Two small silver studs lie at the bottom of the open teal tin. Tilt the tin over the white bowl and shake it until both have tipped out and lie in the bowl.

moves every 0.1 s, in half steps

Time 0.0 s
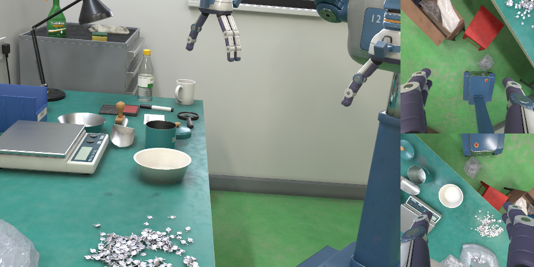C518 R511546555500600500571500430126t500425646i512574647m488574647e570466615 L591555476500600500429500570126t500575645i512426647m488426647e648468534

R506498505t500501500i500499500m500499500 L504498505
R502502513504496502500t500505500i500495500m500495500
R504516531507488504500
R505530550513480505500t500505502i500497501m500497501
R506538562519474508500t500515504i500489503m500489503
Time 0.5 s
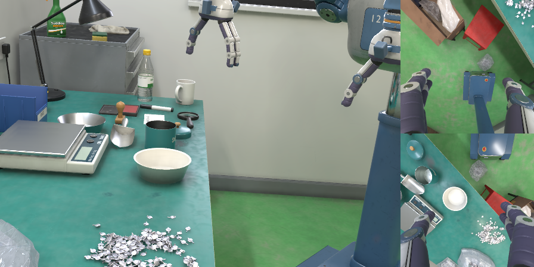C518 R511550562497600507578507438121t500431647i512569647m488569647e570464616 L591555476500600500429500570126t500575645i512426647m488426647e648468534

R505542568523470508500t500505501i500496501m500496501
R503542567523468508500t500510502i500491502m500491502
R502542564523468508500t500492497i500505498m500505498
R503542563522470509500i500506498m500506498 L504498505
R502542560522470509500
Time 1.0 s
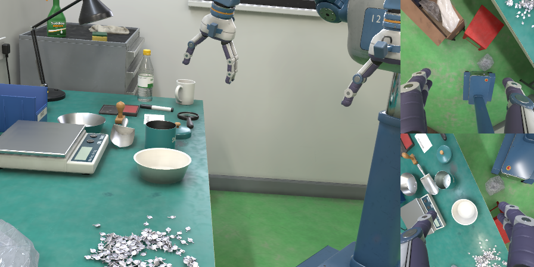C518 R511562579485596525591523465117t500432646i512566648m488566648e571462617 L591555476500600500429500570126t500575645i512426647m488426647e648468534

R502540557523470508500
R501540555523470508500
R499540554523468508500
R498538551523468508500
R499536549522470509500
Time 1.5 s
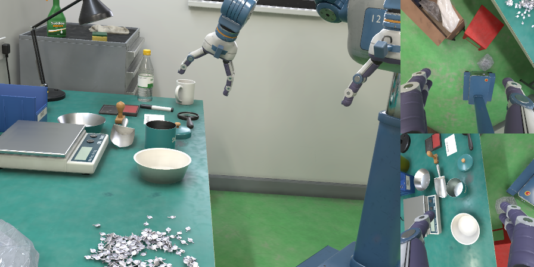C518 R509573593471588537595533498121t500430646i512568647m488568647e571463616 L591555476500600500429500570126t500575645i512426647m488426647e648468534

R498536546522470509500
R496536546522470509500
R496536543523470508500
R495536540523470508500
R495536540522470509500
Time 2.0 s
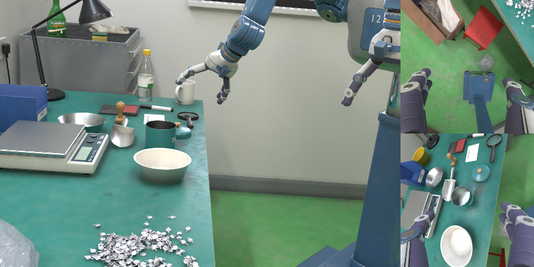C518 R507582602455578544589536528121t500430646i512568647m488568647e569468613 L591555476500600500429500570126t500575645i512426647m488426647e648468534

R494532537522468509500
R493532535523468508500
R492532532523470508500
R491530529522470509500
R490530528520468508500
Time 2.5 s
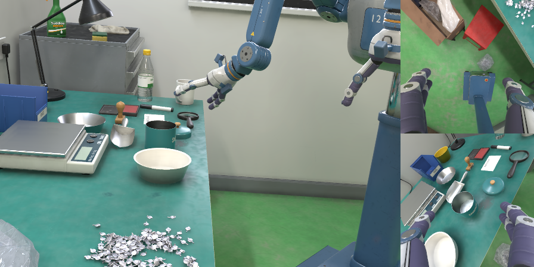C518 R505591610438565543574533558121t500430646i512568647m488568647e565476609 L591555476500600500429500570126t500575645i512426647m488426647e648468534

R489530526520468508500
R488528523522470509500
R486528522523470508500
R487528520523470508500
R486528518522468509500
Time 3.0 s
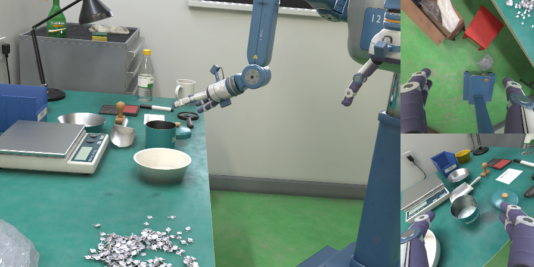C518 R500599615422553535552523582121t500430646i512568647m488568647e558487609 L591555476500600500429500570126t500575645i512426647m488426647e648468534

R485526515522468509500
R486522513520472508500
R488518510517478507500
R494510508510486503500
hold
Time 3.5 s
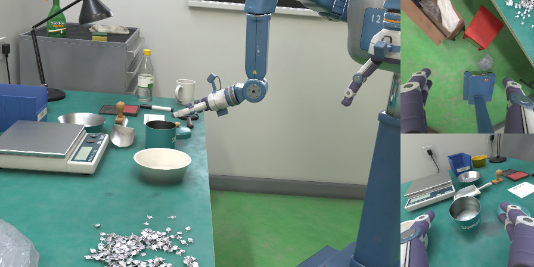C518 R496604617413543523531511594121t500430646i512568647m488568647e552497612 L591555476500600500429500570126t500575645i512426647m488426647e648468534

hold
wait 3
R503496506
hold
hold
hold
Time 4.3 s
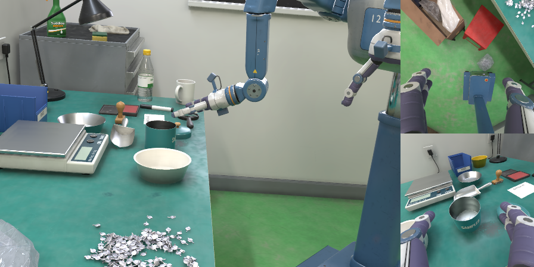C518 R496604617413543523531511594121t500430646i512568647m488568647e551497612 L591555476500600500429500570126t500575645i512426647m488426647e648468534

R492514507505496503500t500506500i500496500m500496500
R480530508509490505500
R469544508512484504500i500496500m500496500
R464550508512482504500t500502500i500496500m500496500
R460552511512484504500
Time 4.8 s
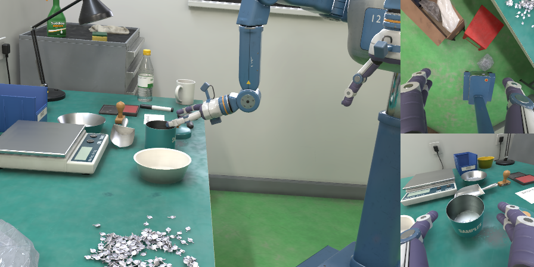C518 R491611618410540519523506597110t500436646i512564647m488564647e547508615 L591555476500600500429500570126t500575645i512426647m488426647e648468534

R460548513510488503500t500502500i500497500m500497500
R463538510506492501500t500502500i500497500m500497500
R471530508502496501500t500503500i500497500m500497500
R481520506t500503500i500496500m500496500
R490510506t500503500
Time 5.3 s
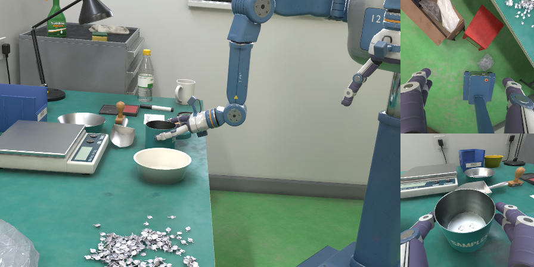C518 R481623619408537514515500599101t500440646i512558647m488558647e544519619 L591555476500600500429500570126t500575645i512426647m488426647e648468534

R495502504t500503500i500496500m500496500
R498500504t500503500i500496500m500496500
Rt500498500i500496500m500496500
R502498505i500496500m500496500
Ri500496500m500496500
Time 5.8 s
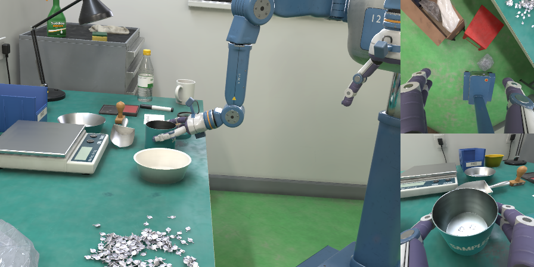C518 R480623619408537514515500599095t500441646i512553647m488553647e544520620 L591555476500600500429500570126t500575645i512426647m488426647e648468534

Ri500496500m500496500
Ri500496500m500496500
Ri500501500m500496500
Rt500506500i500499500m500499500
Rt500513500i500494500m500495500
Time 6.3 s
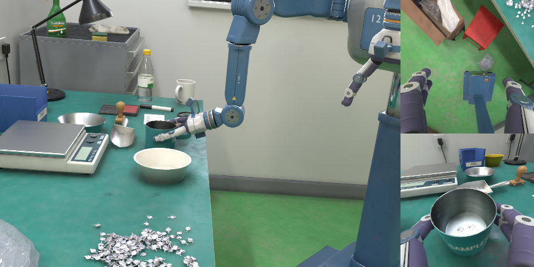C518 R480623620408537514515500599093t500440646i512550647m488549647e544520620 L591555476500600500429500570126t500575645i512426647m488426647e648468534

R503494504t500519500i500488500m500489500
Rt500519500i500486499m500485499
R502494505t500519500i500484499m500483499
R502494505
R503490504
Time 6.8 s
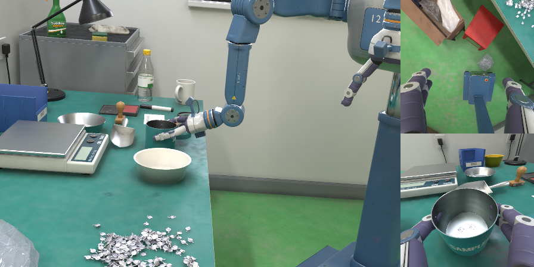C518 R480623620408537514515500599089t500444645i512550647m488549647e544520620 L591555476500600500429500570126t500575645i512426647m488426647e648468534

R503482504
R502472501
R502452492497500501500
R502434479493498501500
R504428454487496500500
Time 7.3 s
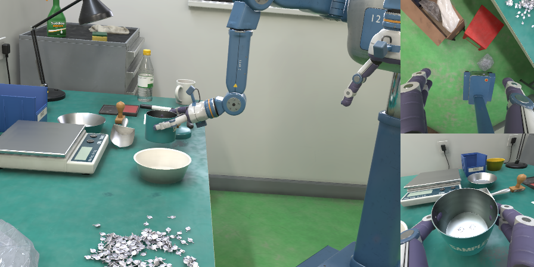C518 R480612616408538511514504599089t500444645i512550647m488549647e543511621 L591555476500600500429500570126t500575645i512426647m488426647e648468534

R506434433482496500500
R505448417479496501500
R504464410477494501500
R504478403477494501500
R506488402478494500500
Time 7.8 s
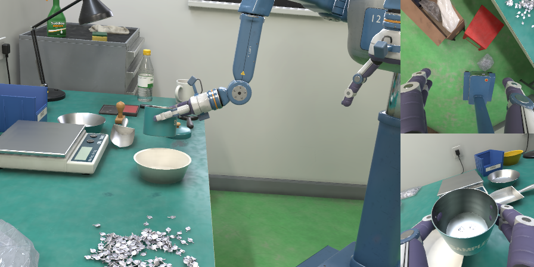C518 R480602591408539500510524597089t500444645i512550647m488549647e551500611 L591555476500600500429500570126t500575645i512426647m488426647e648468534

R506494402476494499500
R506498402475492500500
R505504403475492500500
R506506406476494499500
R507506422479494498500
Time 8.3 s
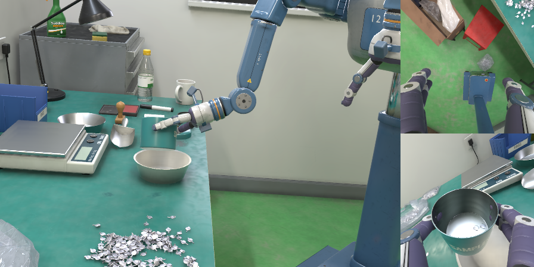C518 R481604564409538486505544590089t500444645i512550647m488550647e560505600 L591555476500600500429500570126t500575645i512426647m488426647e648468534

R506504445484494501500
R504500471
hold
hold
R503496506498500499500
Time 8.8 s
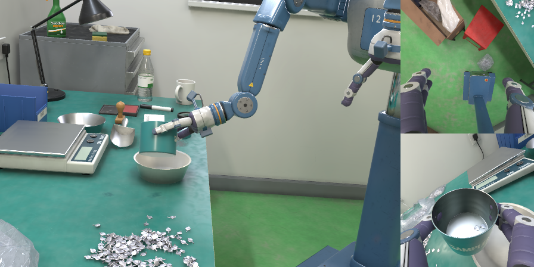C518 R481604558409537482503549587089t500444645i512550647m488550647e562509598 L591555476500600500429500570126t500575645i512426647m488426647e648468534

hold
hold
R503498506483508498500
R503498506464516495500
R503496506448520491500
